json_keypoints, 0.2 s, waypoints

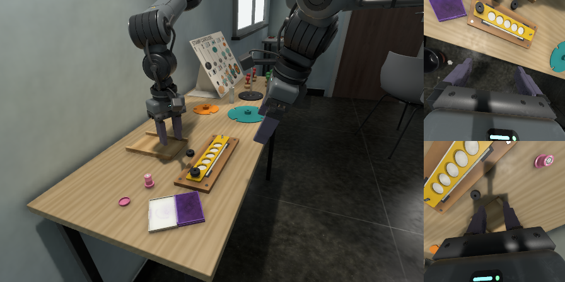R 528 -57 75, 0 0 -100, 97 23 0, 38. L 362 151 166, 13 -33 -94, -65 -74 17, 94. Base. Camera 676 533 408, -37 -78 -51, -89 45 -4
{"right": {"points": [528.2, -56.2, 195.3, 500.0, -63.2, 75.2, 556.9, -50.0, 75.3]}, "left": {"points": [346.2, 190.3, 278.4, 325.3, 108.5, 175.9, 398.9, 193.3, 156.5]}, "base": [0.0, 0.0, 0.000]}

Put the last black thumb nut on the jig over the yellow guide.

{"right": {"points": [527.3, -53.8, 194.8, 499.0, -60.8, 74.8, 555.9, -47.6, 74.9]}, "left": {"points": [345.2, 192.2, 278.7, 324.3, 110.5, 176.1, 397.9, 195.3, 156.8]}, "base": [-0.3, 0.3, 0.002]}
